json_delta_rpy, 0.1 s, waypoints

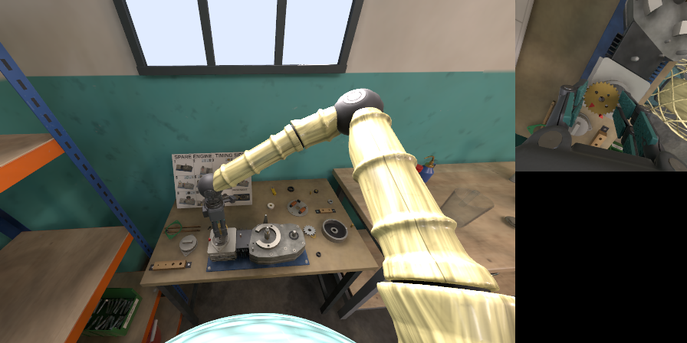R 579 121 946, -1 0 -100, -98 -22 1, 55. Camera 137 -7 1575, 79 -6 -61, -7 -100 0

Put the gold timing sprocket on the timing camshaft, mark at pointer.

{"arm": {"position": {"x": -26.3, "y": 1.6, "z": -15.3}, "rotation": {"roll": -0.4, "pitch": 0.0, "yaw": 25.3}, "grip": 0.40}}
